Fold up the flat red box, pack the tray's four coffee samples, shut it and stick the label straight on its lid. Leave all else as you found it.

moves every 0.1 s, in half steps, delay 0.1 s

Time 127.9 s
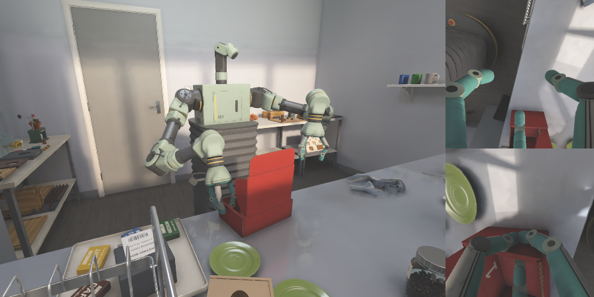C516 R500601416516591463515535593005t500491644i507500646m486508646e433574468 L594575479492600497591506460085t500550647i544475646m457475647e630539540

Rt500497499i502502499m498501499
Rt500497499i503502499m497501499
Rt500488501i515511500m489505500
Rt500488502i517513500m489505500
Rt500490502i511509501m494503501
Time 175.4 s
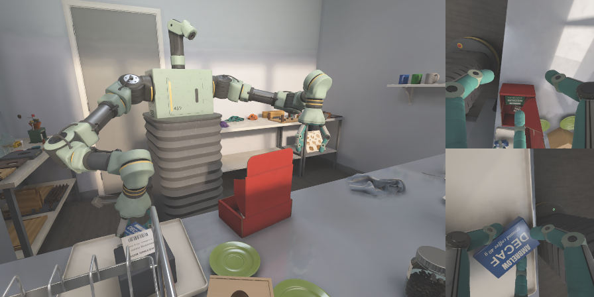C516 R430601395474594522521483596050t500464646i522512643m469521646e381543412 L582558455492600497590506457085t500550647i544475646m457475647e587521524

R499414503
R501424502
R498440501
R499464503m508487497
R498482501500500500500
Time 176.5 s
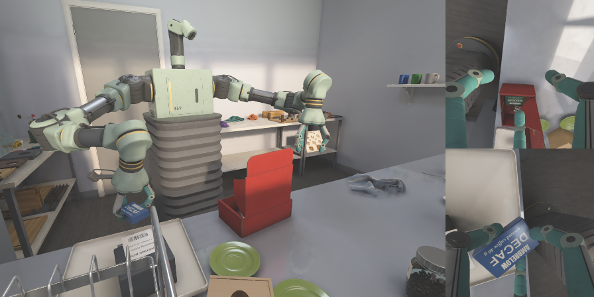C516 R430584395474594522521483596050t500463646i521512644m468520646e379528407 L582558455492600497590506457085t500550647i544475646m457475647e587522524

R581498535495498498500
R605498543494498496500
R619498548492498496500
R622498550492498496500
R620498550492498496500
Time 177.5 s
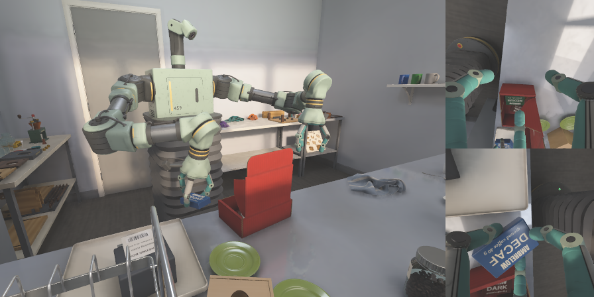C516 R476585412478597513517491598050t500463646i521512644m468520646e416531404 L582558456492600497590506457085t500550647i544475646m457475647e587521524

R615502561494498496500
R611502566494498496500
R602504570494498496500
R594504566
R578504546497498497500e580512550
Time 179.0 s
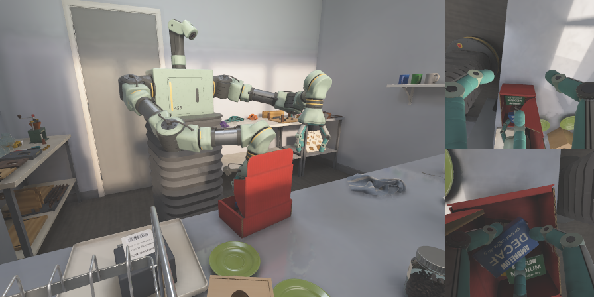C516 R518596420481598506515497599050t500463646i521512644m467520646e459536425 L582558456492600497590506457085t500550647i544475646m457475647e587521524

R494528502t500507499m507492498
R496512501t500502500m502497500
Rt500499500i501500500m499500500
R496498501t500498500i502501500m498501500
Rt500497499i503502500m497501499
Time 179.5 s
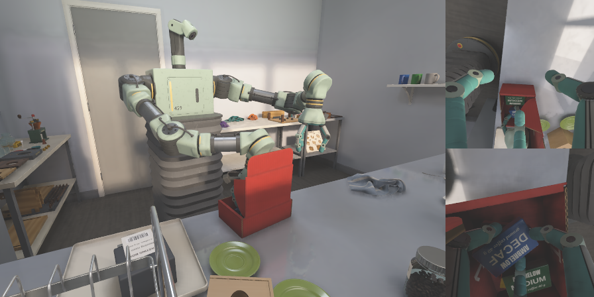C516 R518601420481598506515497599053t500461647i521512644m466521647e459540427 L582558456492600497590506457085t500550647i544475646m457475647e587521524

Rt500496499i504503500m497502499
Rt500494500i513508502m494503500
Rt500497500i513507502m497501500
Ri511506502
hold
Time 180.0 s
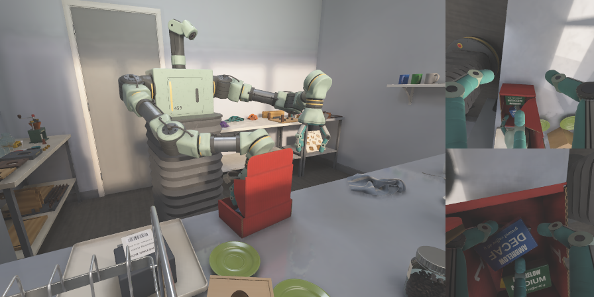C516 R518601420481598506515497599070t500456646i534520646m461523646e459540427 L582558456492600497590506457085t500550647i544475646m457475647e587521524

R496494501
R499478503
R501458504
R501442508i501500500
R498440513
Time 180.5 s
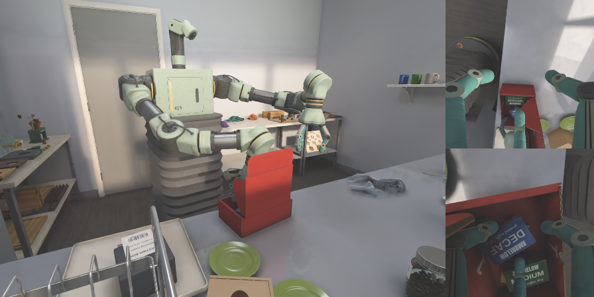C516 R518597420481598506515497599073t500456646i538522646m461523646e459538427 L582558456492600497590506457085t500550647i544475646m457475647e587521524

R494448525
R489460540499500498500i499500500
R482464562494498489500t500504500i495497500m505497500
R478462576486498479500t500501500i499500500m502499500e461510476 L497496497t500496500i496502500m504502500
R480458573477496466500t500503500i496498500m504497500 L494490479501492497500t500488500i489506500m510506500
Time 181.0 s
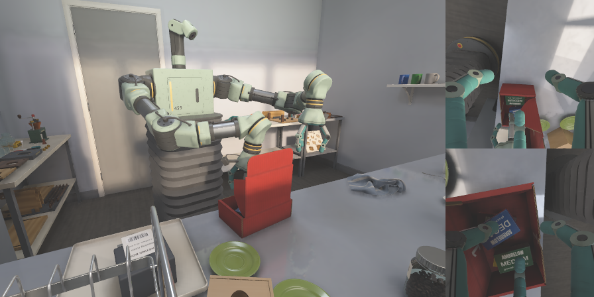C516 R517588428484599503515499599068t500458646i536521646m463522646e457533422 L582558456492600497590506457085t500550647i544475646m457475647e587521524

R482458557470496453500t500499500i502501500m499500500 L490482455501484497500t500488500m510506500
R488462532465494443500 L487474422502474495500t500497500i497501500m502501500
R491466512460494436500e430562493 L484468397504468494500t500492498i490506498m511506498
R494472494459494432500e424580508 L483466383504464494500t500496500i497502500m503502500
R495474485457494433500e418592519 L480466380504462492500t500492498i491505498m509505498
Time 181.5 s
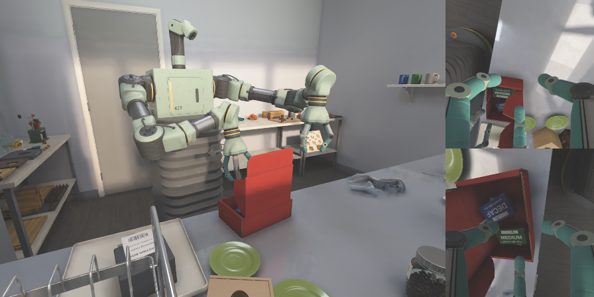C516 R516580436522595478514519597069t500457646i537521646m463521646e444540417 L581554442494600498596505472057t500537646i532482646m469482646e585518513

R497478480455496433500e414588522 L471470383502466493500t500483495i480511493m520512492
R503476478452498432500 L459474385502470493500t500502501i501499501m498499501
R510478475450502433500 L446480392501476496500t500507502
R519478470449508435500 L435488396501480496500
R537482466449520440500 L422492402501484496500m495497501
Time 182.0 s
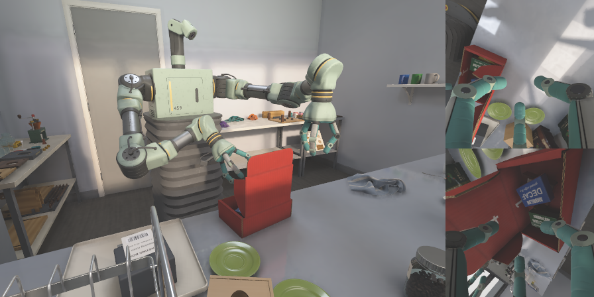C516 R518575430562561451528541587070t500457646i537521646m463521646e427557422 L573549416498600500600502495050t500534646i528483646m472484646e572510487

R552484460450532444500 L414496408501488497500
R565486455454540449500 L405496419
R567486450458544455500e577522555 L399498432499496498500
R560488449468540469500 L406496451
R548488451479532482500 L422496466
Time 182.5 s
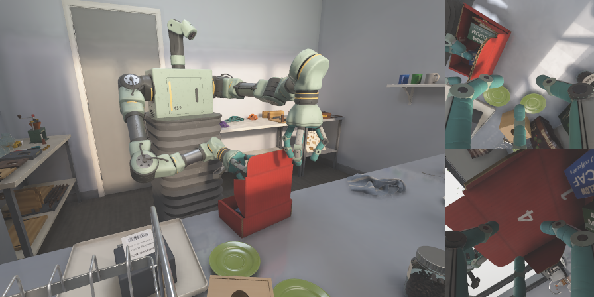C516 R530572420560515422564550559070t500457646i537521646m463521646e431565431 L554549398500600501600500502056t500536646i531482647m469482647e553505468

R528492465491520493500 L453496483
hold
L492496501
hold
hold
hold
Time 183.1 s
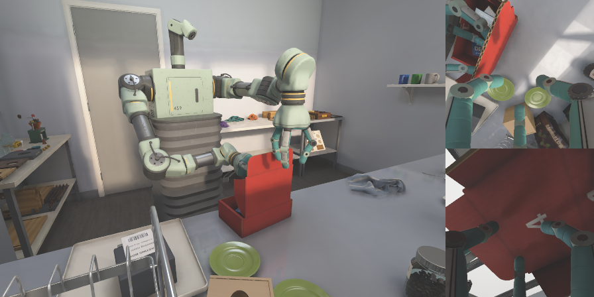C516 R535571414551507415572550548070t500457646i537521646m463521646e440565436 L546549394500600500600500502056t500536646i531482647m469482647e545504463

L498498505
L496498508
hold
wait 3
R499496498 L490494512
R501496496 L485494522
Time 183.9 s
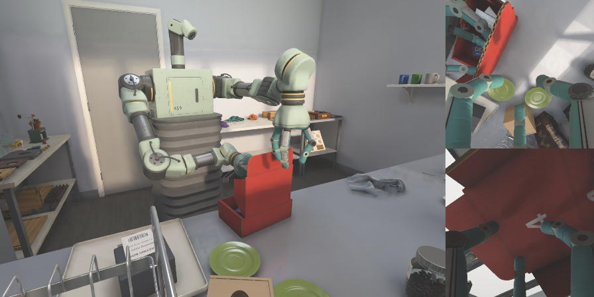C516 R535571414551507415572550548070t500457646i537521646m463521646e440565436 L546549394500600500600500502056t500536646i531482647m469482647e546505464

R502496495 L482494528
R502496495 L486494526
L485494522
L485494524i501500500
Rm499501501 L480498528
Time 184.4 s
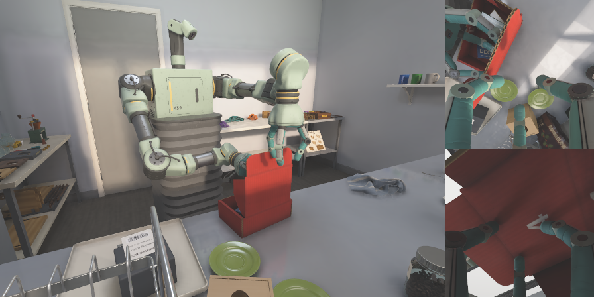C516 R535570413552507415572550548069t500457646i537521646m464521646e440565435 L544548399500600500600500502055t500536646i530482647m469482647e551506467

L478502533i503499500
L477508536e518522515
R499498498m498501501 L478512533i506497501e516524515
L480516528i507496502
Rm499500501 L484518525i508495502
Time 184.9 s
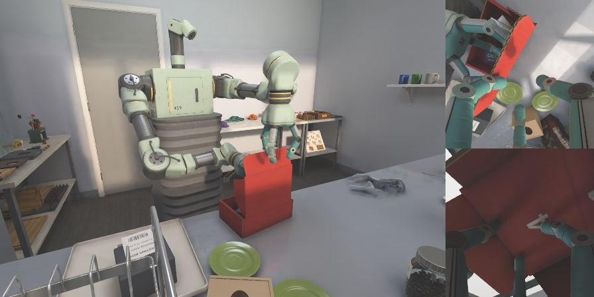C516 R535570413552507415572550548069t500457646i537521646m464521646e440565435 L540549405501600500600499502053t500536646i527485645m469482647e556508471

R501502496t500508499i490494498m510495498 L487520522i509495502
R501504496t500517496i479488494m521488494 L487520517501500502500
R499508496t500529491i466481485m535480485 L488522515503500503500i509495501
R500510500t500529489i468481483m533481482 L490526512508500505500i509495502
R500514500t500488505i514508506m485509506 L493530509513500508500
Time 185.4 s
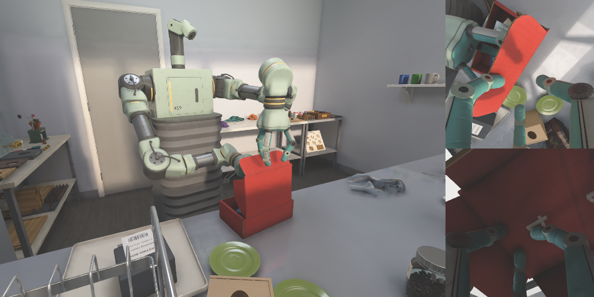C516 R535571413551507414573550547027t500474642i517510640m483510640e440565436 L537553409500600501600500502055t500536646i531483646m469482647e559511473

R500514500t500474510 L496526506513500508500
Rt500468511m476515510
Rt500475505m487507503 L497510503
Rt500482502m492504502
Rt500489500m497501501 Li509496502
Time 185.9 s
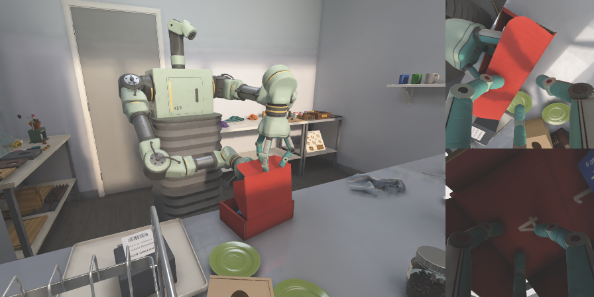C516 R535574413551507415572550548056t500461648i530517646m470517646e440566437 L537557410495600508600505502055t500536646i529482646m469482647e557513472

R498496501t500495499m501500500 L497496503
Rt500501499 Li509496502
R498498501t500504499
Rt500506499 L498500501
Rt500509499 Li506498501
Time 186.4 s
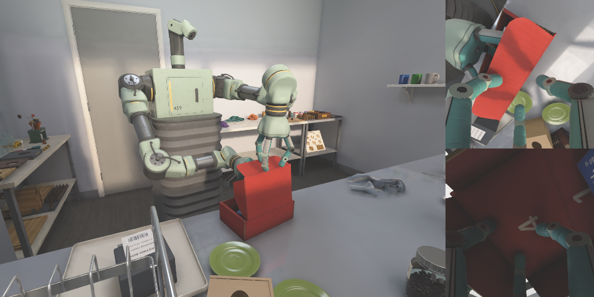C516 R535574413552507415572550548063t500453647i531518646m469518646e440566437 L537557410495600508600505502057t500536646i533481647m469482647e557512472

Rt500508500m500500501
hold
R499498496 L496504501500500500500i504499501
R497498492t500501500 L497510499
R499500490t500502500i498499500m502499500 L497518499503500501500i503500501
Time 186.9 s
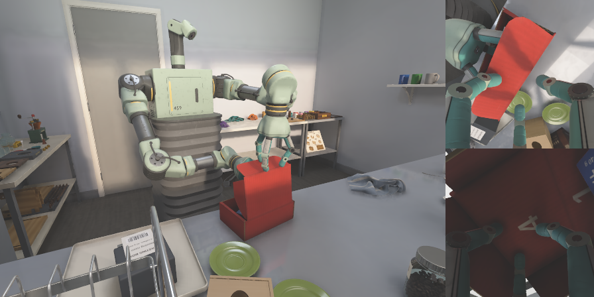C516 R535574414552507415572550548057t500463647i531518646m469518647e440566437 L537557410495600508600505502058t500536646i534480647m469482647e557512472

R497508492t500507498i492495498m509495497 L497524499508500504500i502500500
R498516494t500514496i484491495m517490494 L498526501511500507500
R497520497t500520493i476486489m525485489 L498528501513500508500i501500500
R497520499t500496502i505503502m495503502 L500526500513500508500i498501500
R499518503 L499524498513500506500i496502500
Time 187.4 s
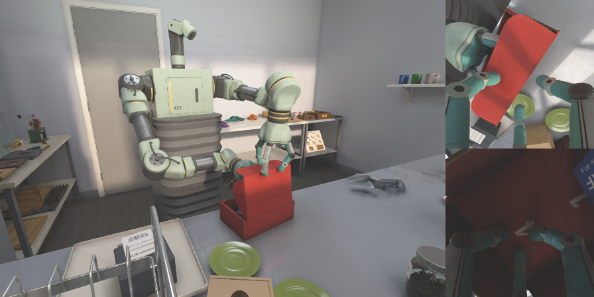C516 R535577412551507415572550548023t500478643i516509641m484509641e440566437 L537561410491599514600509503060t500536646i537480647m469482647e554514470

R487514517500492500500t500496504i506504506m493504506 L501520497508500505500i495502500
R466506546500478500500t500502501i499500502m500500502 L499514498i494502500
R440498568503460503500t500505500e417492447 L500508500i493502500
R421492569507444508500i497498499m502499499e393466415 Li492503500
R411488549511438513500t500511496i486492494m513492494e381430388 L496502501499500498500
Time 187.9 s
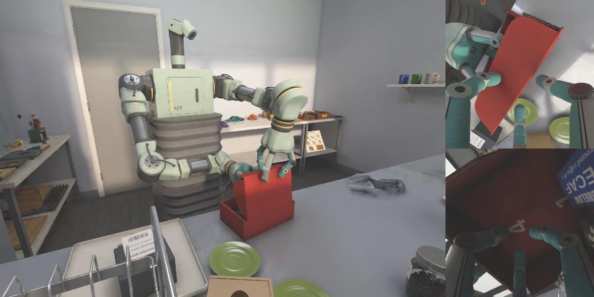C516 R531580418560508420567550555035t500474646i522513647m478513646e433568435 L537565409487597521599513503059t500536646i535481647m469482647e550515467

R406488523515436518500t500502499i497498499m503498499 Li493502499
R400490500513440519500t500509497i489493495m511493496 L498502501
R395492474511450517500t500497502i506503503m495503503 Li494501499
R397496461516462515500t500500502i501501503m499501503e371376430
R409496458531478516500t500500502i502501503m499501503e393386449
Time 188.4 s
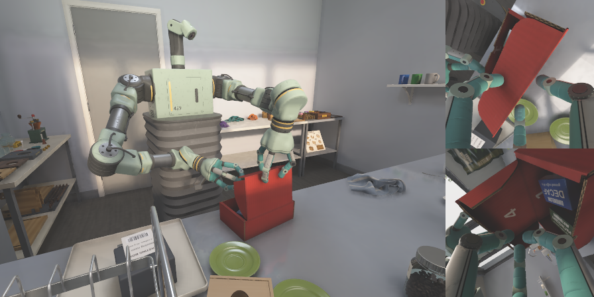C516 R512578424586522455530549582016t500482644i512507643m487508643e406549412 L537565409487597521599512503056t500536646i532483647m469482647e550515467

R427496469547494519500t500503501i498499501e423400464 Li495500499
R446498481561508523500t500504500m503498500e457418475 Li495499499
R464500489568518524500t500502499i497498498m503498498e481426477
R474502492570522524500t500509495i487493493m513493493e496428478 Li497499500
R481502494570524524500t500502499i497498499m503498499e503426478
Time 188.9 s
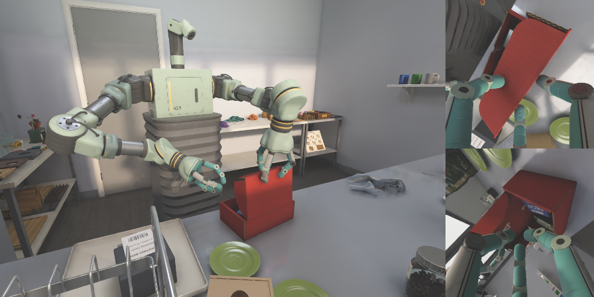C516 R496579418584546471522521595016t500484646i513508646m486508646e389528404 L537565409487597521599512503055t500536646i529483646m469482647e550515467

R483504495568524524500t500507498i491495496m509495496
R488504496569524526500t500512495i486492491m514492491 Li498499500
R492508496571522526500t500497503i506504504m495503504
R497510497571522526500i507505504m493505504 Li499499500
R502514499571522526500
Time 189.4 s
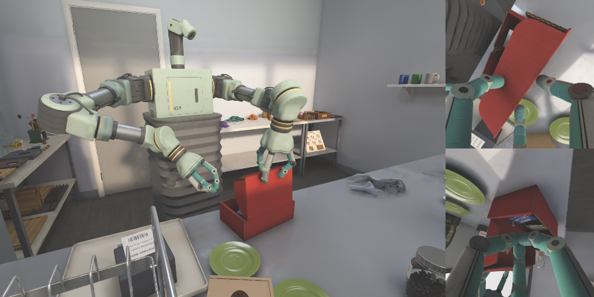C516 R492581417570571488539476589000t500491644i506503643m493503643e391513401 L537565409487597521599512503055t500536646i530482646m469482647e550515467

R506512500564522524500
R508510499551518518500t500499500
R508508499539514514500 Li499500500
R506508500532512512500e565442502
R506508500529512511500e543476502
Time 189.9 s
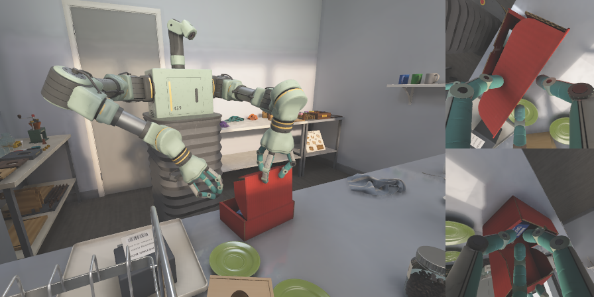C516 R493585417559580513556448565014t500485647i512507646m487508646e402497399 L537565409487597521599512503056t500536646i530482646m469482647e550515467

R511518502534514513500e510540499 Li499500500
R515530507544516516500e489594498
R515534512539512514500
R510528511525506506500
R508518510
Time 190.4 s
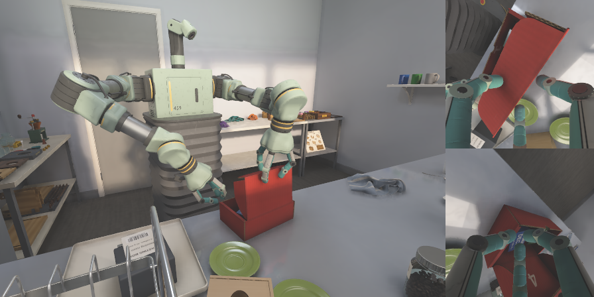C516 R495590417553580529567440543014t500485647i512507646m487508646e406503399 L537565409487597521599512503056t500536646i531481646m469482647e550515467

Li498501500
hold
hold
hold
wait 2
R499498504
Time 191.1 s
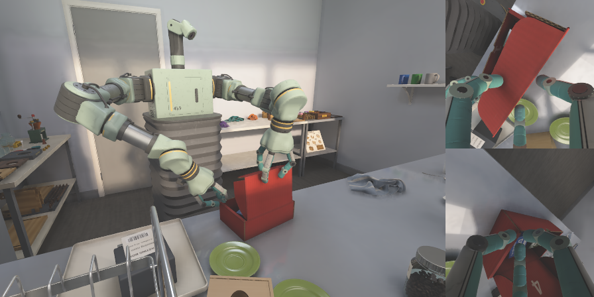C516 R496592418553578532567438540014t500485647i512507646m487508646e406508399 L537565409487597521599512503056t500536646i531482647m469482647e550515467

R500498506
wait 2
Li498502500
hold
R501498502
R503500497
R507502489500498500500
